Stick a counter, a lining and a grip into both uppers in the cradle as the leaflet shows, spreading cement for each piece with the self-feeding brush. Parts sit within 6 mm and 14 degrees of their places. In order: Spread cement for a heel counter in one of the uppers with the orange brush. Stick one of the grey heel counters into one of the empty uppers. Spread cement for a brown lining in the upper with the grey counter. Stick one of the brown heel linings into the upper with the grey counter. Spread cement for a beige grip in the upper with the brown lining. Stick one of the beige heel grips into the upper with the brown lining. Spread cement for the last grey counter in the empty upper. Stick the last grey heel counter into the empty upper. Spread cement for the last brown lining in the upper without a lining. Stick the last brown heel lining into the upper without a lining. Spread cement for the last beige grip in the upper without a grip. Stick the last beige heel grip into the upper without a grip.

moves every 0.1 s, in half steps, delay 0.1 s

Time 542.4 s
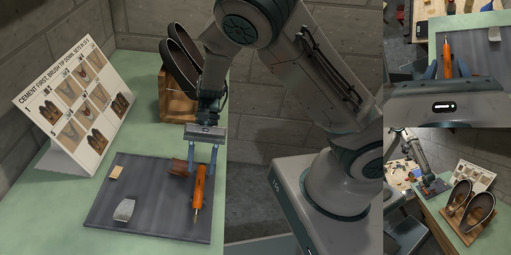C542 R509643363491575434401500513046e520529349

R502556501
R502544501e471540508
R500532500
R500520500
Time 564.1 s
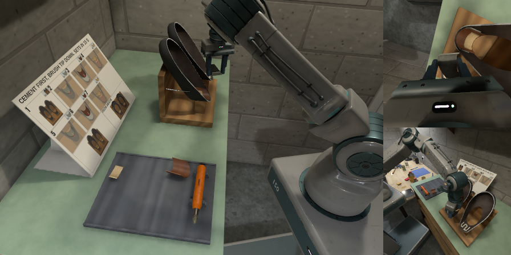C542 R525626472501600499403501476047e520545388

R489520581502544501500e517560570
R488516554502530501500
R489508529502516501500
R493506515502508501500
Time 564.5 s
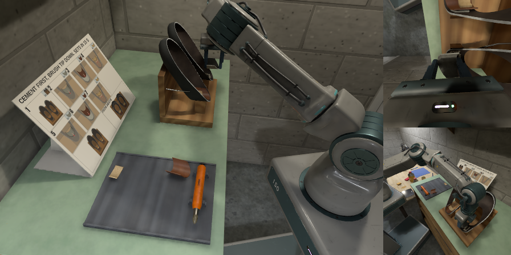C542 R523630490501600499401501510047e524560404

R496502507
hold
hold
R500500500
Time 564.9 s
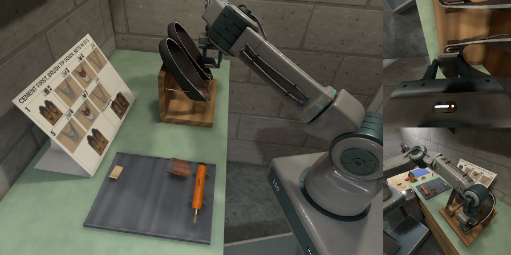C542 R522630492500600500401500512047e524560405

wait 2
R486528503500502500500
R473554505
R476560504
R490542501
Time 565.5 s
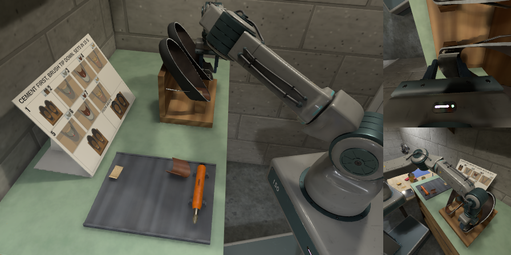C542 R518639493501600500401501513047e523565406

R500526500
R500518500
R500512500
hold
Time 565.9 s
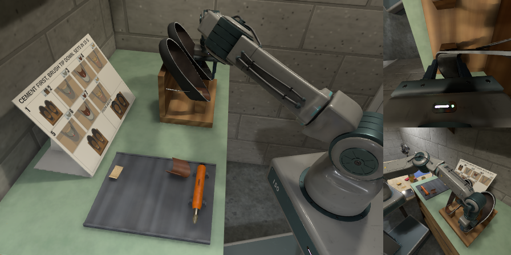C542 R518643493500600500401500513047e523567407

R500502500
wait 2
R500500500500500500514
R500500500500500500513
hold
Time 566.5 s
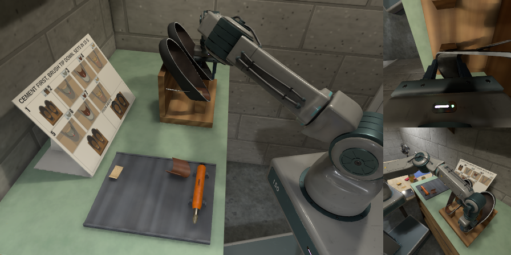C542 R518643493500600500401500513061e523567407

hold
R501486498e498498496
R504458498e500484493
R514434485e500460481
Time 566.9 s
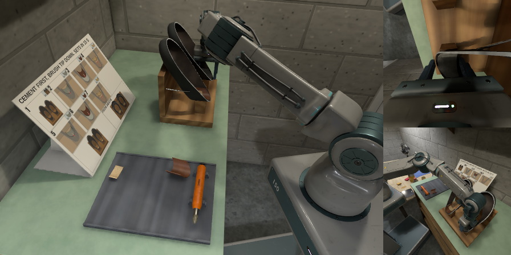C542 R518643493500600500401500513060e523567407

R536424466e497436463
R538432436496500500500e491430447
R521450410490500501500e484438438
R500468394483500501500e483448433
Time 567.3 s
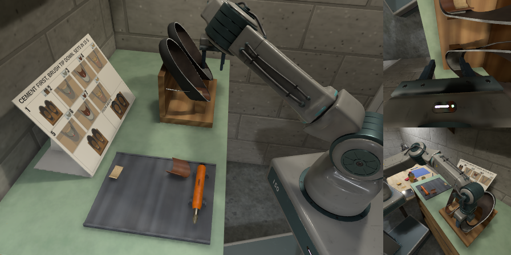C542 R524628485500600499401500513060e522556399

R489480387480500502500e485454434
R484484386480500502500e486458432
R482486385480500502500e489460431
R481486384480500502500e493462432
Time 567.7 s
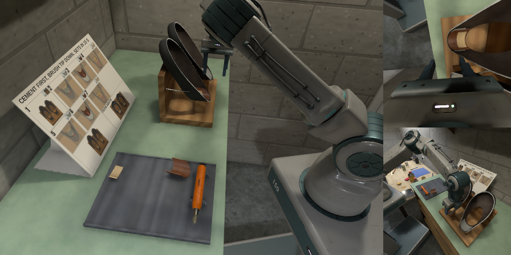C542 R523623462498599487401500513060e519545385

R481486384480500502500e498462432
R482488385480500502500e502464433
R482490385480500502500e504466437
R484496383480500502500e506470438
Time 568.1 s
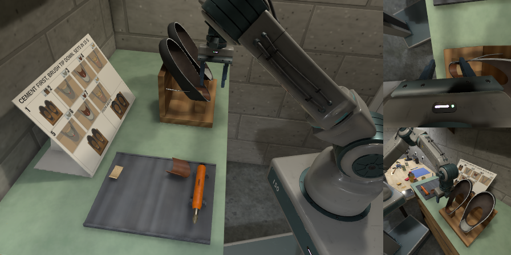C542 R519621438496596474401500513060e518537370

R482504385480500502500e507474440
R482512385480500502500e506480445
R483516388480500502500e506484449
R485524389479500503500e504488455
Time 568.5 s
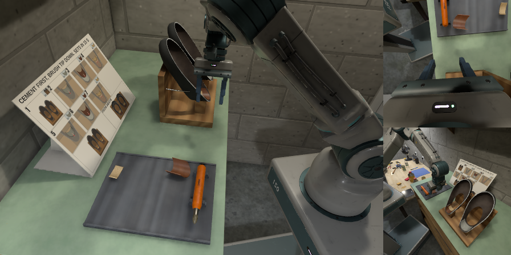C542 R515622410494591459401500513060e520530354

R485530392479500503500e503494462
R486538394480500502500e498500466
R487542397480500502500e493506470
R486546399482500503500e488512474
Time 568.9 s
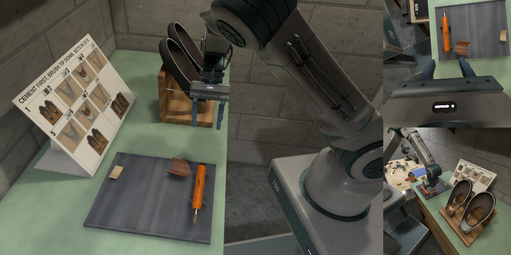C542 R512628390493585447401500513060e520529348

R487548400482500503500e484516476
R489544413485500502500
R491532435487500501500
R494518461492500502500
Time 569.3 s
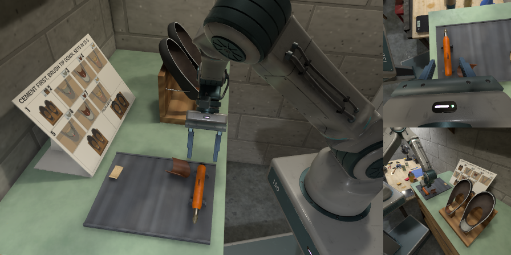C542 R509638369492577437401500513060e517532343

R498510480
R499506490497500501500
hold
R500500500
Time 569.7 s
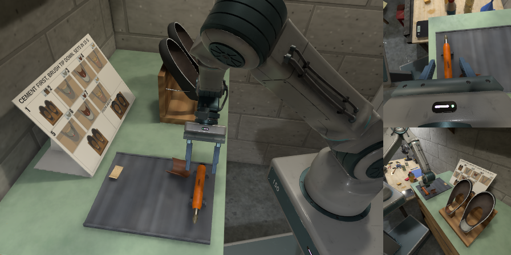C542 R509640363491574434401500513060e516533342

hold
hold
hold
R501530498500500500495
R504560498e466548509
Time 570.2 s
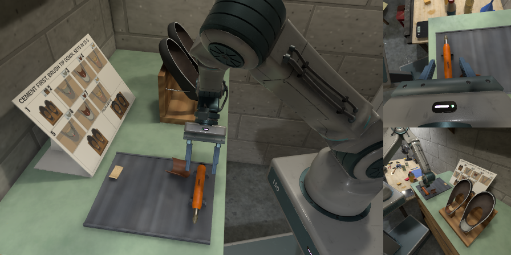C542 R509641363491574433401500513060e516533342

R503568499501500498495
R500556500
R502542501500500500496
R502532501
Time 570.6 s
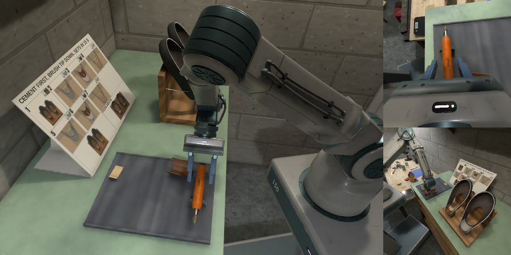C542 R509653363492574434401500513050e509543344

R500520500
R501510498
R500504500
R500502500
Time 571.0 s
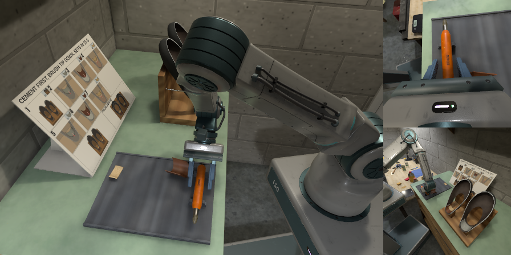C542 R509658362492574433401500513046e507547346

hold
hold
R500500500500500500460
R500500500500500500460
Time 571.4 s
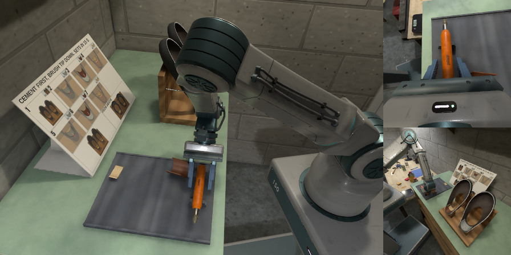C542 R509658362492574434401500513046e507547346

R500500500500500500460
hold
R501492503
R500456507502502501500e519466488
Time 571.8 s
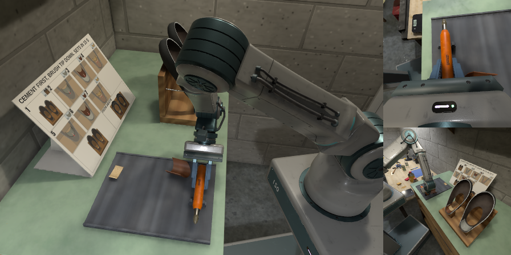C542 R509658362492574434401500513025e507547346

R501418517504502500500e539436480
R507408542515500498500e549426474
R507420568528500496500e550434473
R507430582533502497500e545446474
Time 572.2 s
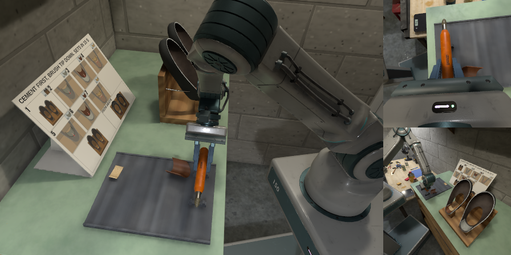C542 R510641371492582443401500514025e517533341

R508432588534502498500e540458478
R511434592535502496500e534466479
R510434594535502496500e529472480
R511438595535502496500e518482486
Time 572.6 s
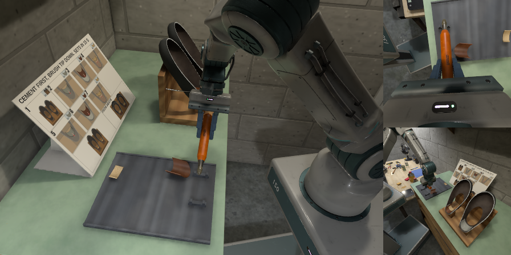C542 R512626390492593465401498516025e524525337

R511444599537502497500e511490490
R511450603537502497500e504498498
R511454606536502499500e496504502
R515460608536502499500
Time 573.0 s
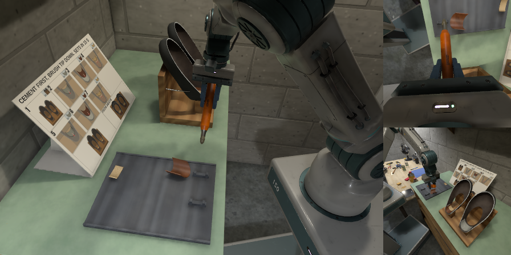C542 R515616409493599488402495517025e526524336

R515466611537502497500
R516472614537504497500
R515478616537504497500e477520528
R516482617536502499500e477522533
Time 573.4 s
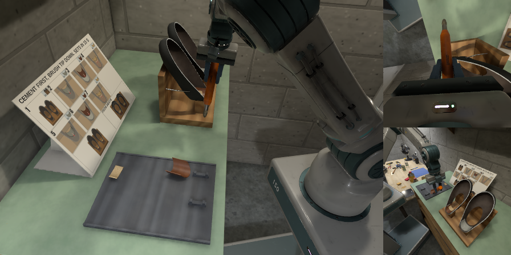C542 R518610433495599514402492518025e524525340

R515486616536502499500e480522539
R518488615536502499500e482520543
R518488615536502499500e485518547
R518488615536502499500e489518552
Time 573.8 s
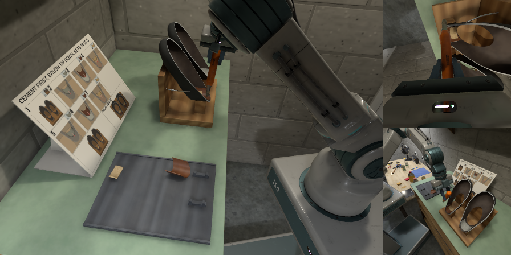C542 R522606461496591542402488517025e518531351

R515488616536502499500e492518554
R516486614535502501500e497518557
R516488609535502501500
R514490587528502501500
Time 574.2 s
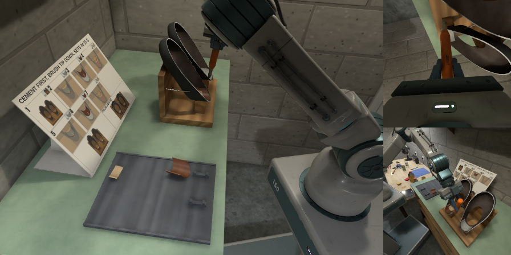C542 R525603485497577564402484515025e517535364

R509492560521502501500
R505496534512500500500
R501498517507500500500
R500500507
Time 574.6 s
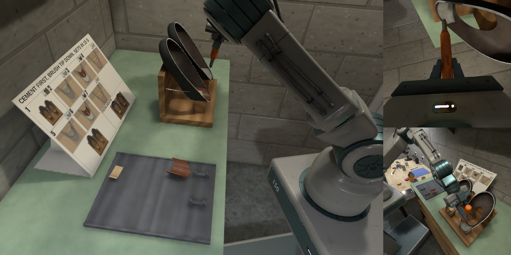C542 R527602494498570571402483514025e519535369

hold
hold
R500500500
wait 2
R484522511
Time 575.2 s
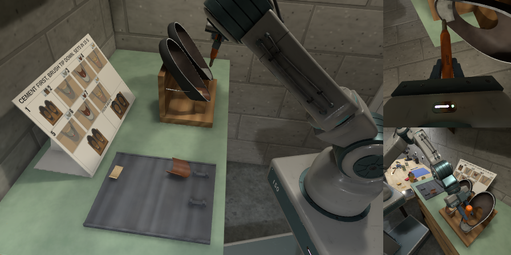C542 R526602495498570572403483514025e519535369

R468542520
R463548524
R471540520500498500500e483534520
R485530512
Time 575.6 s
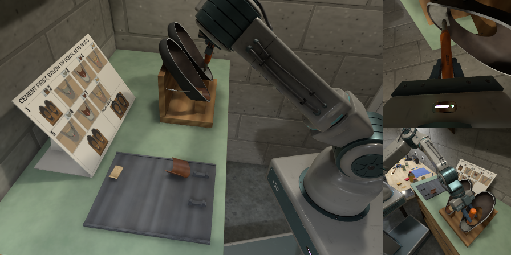C542 R520610499498570572402483514025e516541373

R495522508
R508510503
R520502498
R527500495
